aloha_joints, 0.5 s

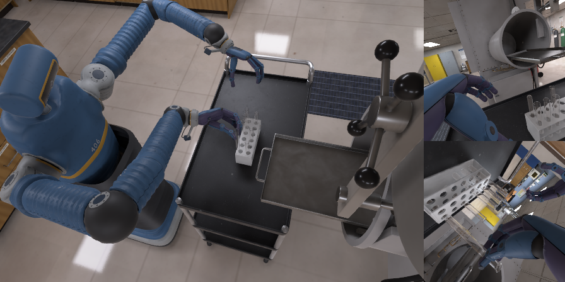R joints 124 8 -112 120 -156 84 -152, 672 154 177, 91 -38 -13, 38 92 -9, 14, tips 15 24 144, 23 54 143, 6 53 141, -11 50 137. L joints 66 90 -49 124 -99 34 -130, 646 415 168, 32 -54 -78, -94 -5 -35, 98, tips 15 15 141, 23 -98 142, 6 -98 142, -10 -98 137. Torso joints 264. Camera 839 -356 1033, -24 46 -85, 95 29 -12
[1.144, 1.568, -0.853, 2.161, -1.723, 0.593, -2.269, 0.84, 0.015, 0.015, 0.141, 0.023, -0.098, 0.142, 0.006, -0.098, 0.142, -0.010, -0.098, 0.137, 2.168, 0.139, -1.953, 2.102, -2.719, 1.472, -2.659, 0.12, 0.015, 0.024, 0.144, 0.023, 0.054, 0.143, 0.006, 0.053, 0.141, -0.011, 0.050, 0.137, 0.264]

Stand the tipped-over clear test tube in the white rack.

[1.146, 1.567, -0.851, 2.162, -1.723, 0.596, -2.268, 0.84, 0.015, 0.015, 0.141, 0.023, -0.098, 0.142, 0.006, -0.097, 0.142, -0.010, -0.099, 0.137, 2.192, 0.117, -1.998, 2.086, -2.734, 1.441, -2.640, 0.00, 0.014, 0.032, 0.144, 0.022, 0.049, 0.141, 0.006, 0.052, 0.142, -0.011, 0.048, 0.136, 0.264]
